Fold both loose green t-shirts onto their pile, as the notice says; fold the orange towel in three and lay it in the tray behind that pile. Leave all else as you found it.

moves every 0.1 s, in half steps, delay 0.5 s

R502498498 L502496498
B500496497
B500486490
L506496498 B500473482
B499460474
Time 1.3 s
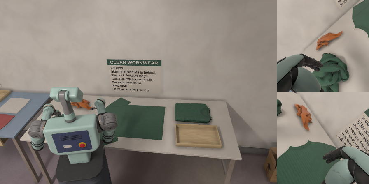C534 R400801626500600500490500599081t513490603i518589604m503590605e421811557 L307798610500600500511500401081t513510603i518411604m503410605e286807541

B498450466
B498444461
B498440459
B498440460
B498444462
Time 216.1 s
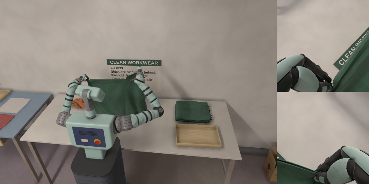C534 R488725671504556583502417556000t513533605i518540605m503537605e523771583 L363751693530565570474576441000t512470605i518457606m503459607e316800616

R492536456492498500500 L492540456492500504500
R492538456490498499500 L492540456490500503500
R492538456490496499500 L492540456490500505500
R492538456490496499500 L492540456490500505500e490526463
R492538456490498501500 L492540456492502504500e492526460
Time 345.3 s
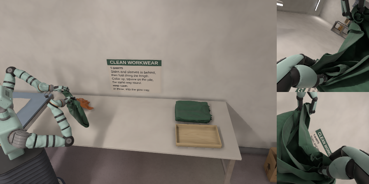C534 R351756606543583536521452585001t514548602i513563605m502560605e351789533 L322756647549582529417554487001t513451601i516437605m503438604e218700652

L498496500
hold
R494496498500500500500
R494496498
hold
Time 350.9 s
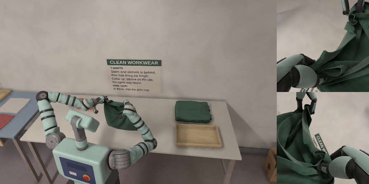C534 R471751578512582556466450580000t521551600i512561605m503554603e515786517 L424751594522581554441555440001t513451601i516438605m503438604e336699542

B510447523
B509450521
B508454520
B508457519
B507461517
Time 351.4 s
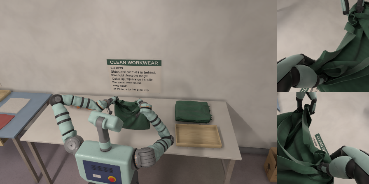C534 R492751580506582557459450576000t521552600i512561605m503554603e538786522 L443751592516581556447555435001t513451601i516438605m503438604e357699532

B506465515
B505468513
B505472512
B504477510
B503481508
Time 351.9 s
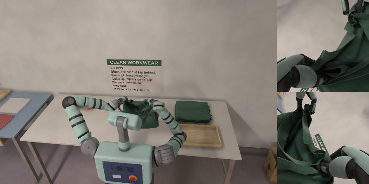C534 R511751584501582558452450572000t521552600i512561605m503554603e563786531 L462751591511581557453555431001t513451601i516438605m503438604e383699524

B502486506
B502490504
B501494503
hold
B498497501
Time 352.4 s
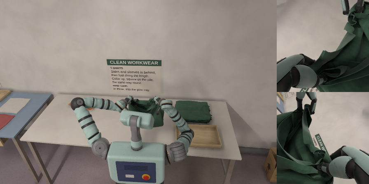C534 R522751587499582558449450570000t521552600i512561605m503553603e575786535 L472751591509581557456555429001t513451601i516438605m503438604e395699521

B496493503
B494489506
B492485508
B490481510
B489477512
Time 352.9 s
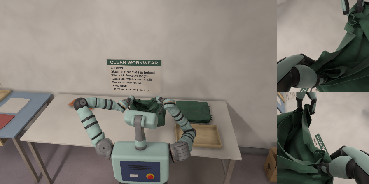C534 R524751587498582558448450569000t521552600i512561605m503553603e578786536 L474751591508581557457555428001t513451601i516438605m503438604e398699520

B487473514
B484469516
B482465518
B481462520
B479458522
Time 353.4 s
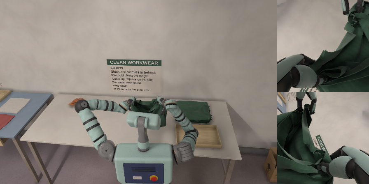C534 R527751584497582558446450568000t521552600i512561605m503553603e582786534 L477751587507581558459555427001t513451601i516438605m503438604e403699514

Rt498526479 B478455523
B477452524
B475449526
B473446528
Rt497525480 B473444529
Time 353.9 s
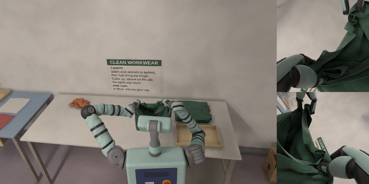C534 R537751575493582557441450564000t522552600i512561605m503553603e598786530 L487751574503581558465555424001t513451601i516438605m503438604e421699494

B472442530
B471440530
B470438531
Lt506471479 B469437533
B468435533
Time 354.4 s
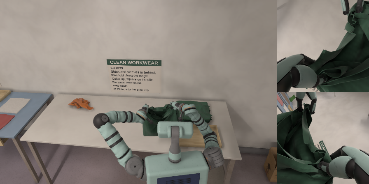C534 R553751565487582556435450558000t523554599i512561605m503552602e619786525 L503751559497581558472555421001t513451601i516438605m503438604e446699472

Lt506471478i501527490m501513496 B468434533
Lt506470478 B468434534
B468434535
Lt505470477 B468433534
B468433534
